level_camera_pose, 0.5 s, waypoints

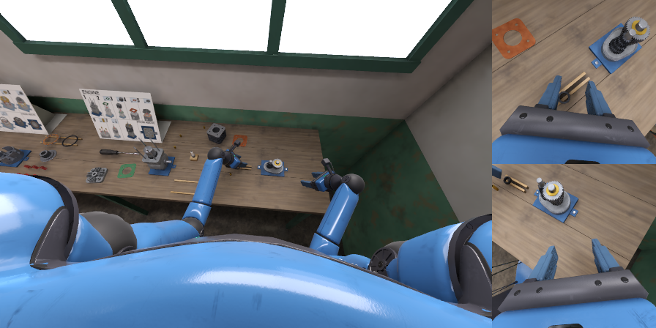R 311 735 339, -33 82 47, 82 0 58, 66. L -25 784 469, 47 81 35, 60 0 -80, 48. Base. Head 5 60. Camera 860, 0 87 50, 100 0 0
R578684335467582547582500558066 L494696367547581535560500420048 B500500500 E500500

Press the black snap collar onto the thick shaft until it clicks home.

L488705368546581536561500421048 E500499
